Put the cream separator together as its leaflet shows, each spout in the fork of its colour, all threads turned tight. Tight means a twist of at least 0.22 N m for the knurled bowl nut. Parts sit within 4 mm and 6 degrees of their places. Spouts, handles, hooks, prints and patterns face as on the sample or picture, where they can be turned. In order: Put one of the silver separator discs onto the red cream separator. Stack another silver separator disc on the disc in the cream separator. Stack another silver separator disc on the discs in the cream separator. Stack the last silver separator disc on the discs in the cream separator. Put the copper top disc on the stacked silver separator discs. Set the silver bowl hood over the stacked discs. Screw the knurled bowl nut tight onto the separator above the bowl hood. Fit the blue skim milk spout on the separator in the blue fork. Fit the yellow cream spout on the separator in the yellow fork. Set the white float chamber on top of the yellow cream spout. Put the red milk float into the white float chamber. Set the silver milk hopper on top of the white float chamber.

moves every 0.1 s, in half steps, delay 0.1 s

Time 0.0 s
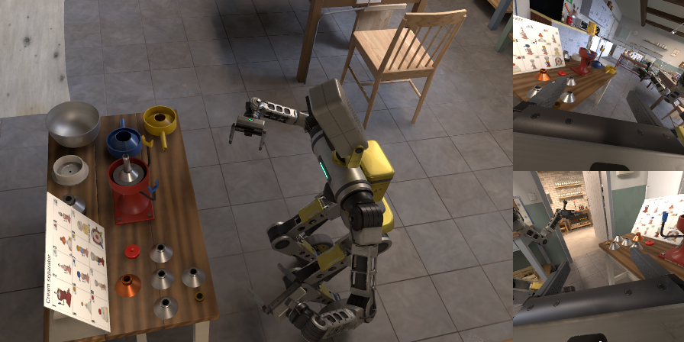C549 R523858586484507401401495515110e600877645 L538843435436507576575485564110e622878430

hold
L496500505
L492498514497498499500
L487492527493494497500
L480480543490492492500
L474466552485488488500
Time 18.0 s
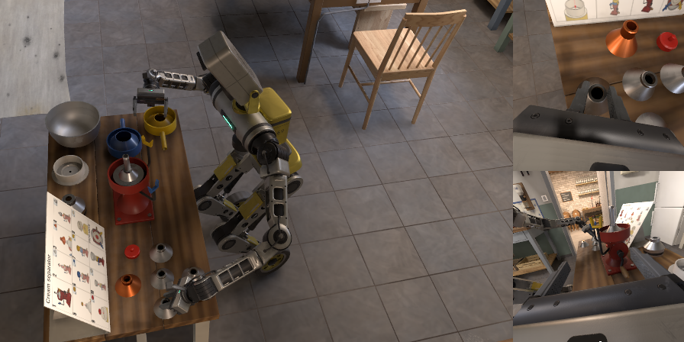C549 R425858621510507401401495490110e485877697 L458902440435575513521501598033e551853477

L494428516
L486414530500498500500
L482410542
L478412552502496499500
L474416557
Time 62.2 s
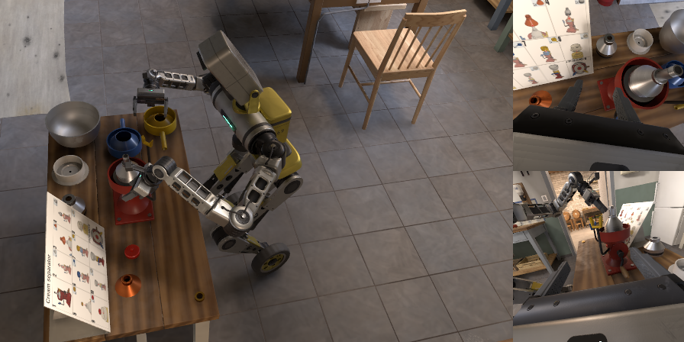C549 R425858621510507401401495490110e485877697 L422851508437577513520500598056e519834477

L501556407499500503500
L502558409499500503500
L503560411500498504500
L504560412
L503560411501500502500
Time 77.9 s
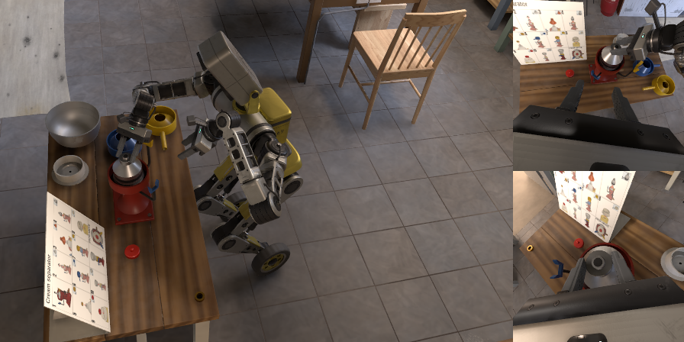C549 R414845547472572437409501542046e418847639 L467807528434575507511500599052e536808475

hold
hold
hold
R500502500502500499517
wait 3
R500492500
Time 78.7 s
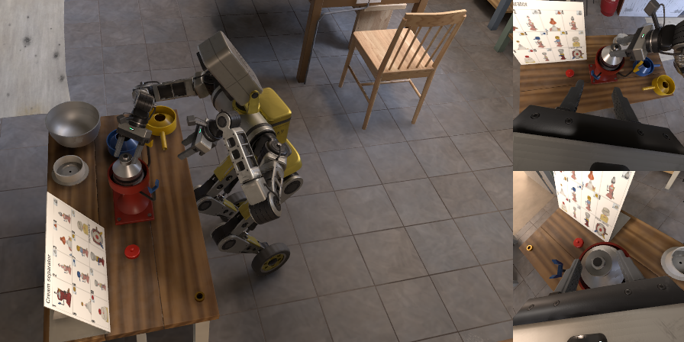C549 R414845547472573438409501542063e418847639 L467807528434575507511500599052e536808475

R500480500
R500470500
R501466502
R505466511
R512470526
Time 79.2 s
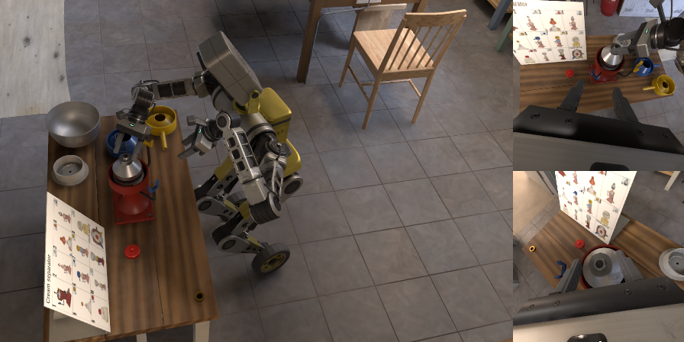C549 R414838547472573438409501542063e417843637 L467807528434575507511500599052e536808475

R516466537
R518454543
R517458539
R513476527
R507492515
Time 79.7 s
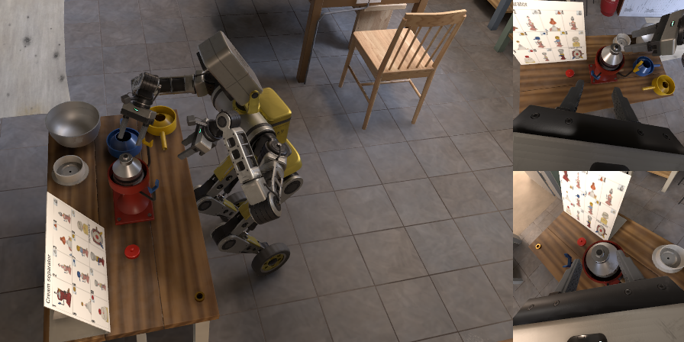C549 R418829556472573437409501542063e416838640 L467807528434575507511500599052e536808475

R502498506
hold
R500500500
hold
R500496500e499492506 L500496500e502496499
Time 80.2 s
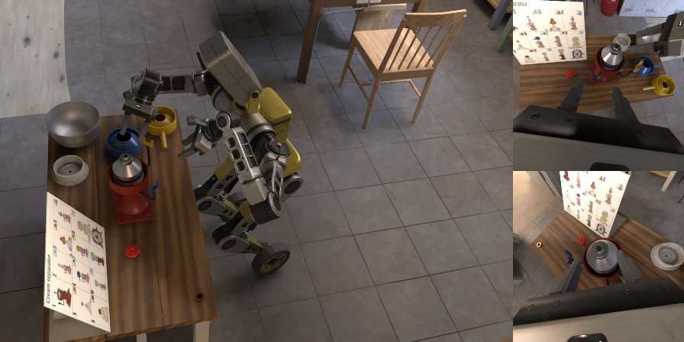C549 R419828558472573438409501542063e416838641 L467807528434575507511500599052e536808475

R500484500e499480506 L500484500e502484499
R500468500e499468503 L501468502e500468500
R502454499e499458498 L501454502e497458502
R500454500e499458498 L500454500e497460502
R500460500e499464498 L500462500e498464501
